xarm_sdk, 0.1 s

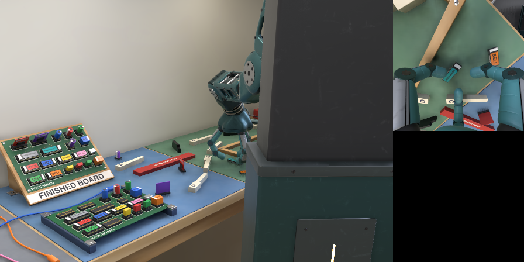R 492 48 16, 0 0 -100, -75 66 0, 48, tips 0 -32 137, 28 16 137, -28 16 137. Base. Camera -741 242 469, 96 -6 -28, -6 -100 2
arm.set_servo_cartesian([492.5, 48.2, 16.1, 180.0, 0.1, -131.1])
arm.set_gripper_position(276)
arm.move_thumb(0.0, -32.4, 136.7)
arm.move_index(28.0, 16.1, 136.5)
arm.move_middle(-28.0, 16.1, 136.9)
base.move(0.0, 0.0, 0.0)

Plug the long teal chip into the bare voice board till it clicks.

arm.set_servo_cartesian([493.6, 47.6, 16.1, 180.0, 0.1, -131.9])
arm.set_gripper_position(266)
arm.move_thumb(0.0, -31.4, 136.6)
arm.move_index(27.8, 15.9, 136.9)
arm.move_middle(-27.4, 15.7, 136.4)
base.move(0.2, 0.0, 0.0)
